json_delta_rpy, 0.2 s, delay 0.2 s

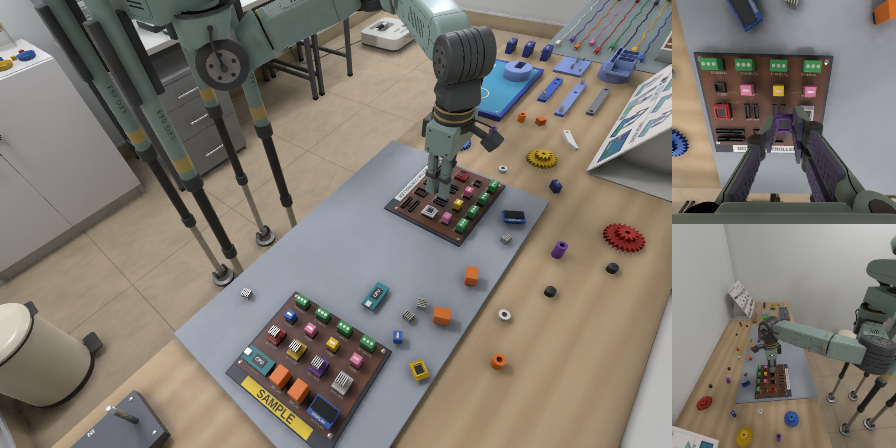R 735 65 77, 0 0 -100, -3 -100 0, 21. Base. Camera 931 -441 570, -47 47 -75, 78 61 -10

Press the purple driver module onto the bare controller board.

{"arm": {"position": {"x": -0.1, "y": 0.6, "z": -1.6}, "rotation": {"roll": -0.1, "pitch": 0.0, "yaw": -0.2}, "grip": 0.09}}
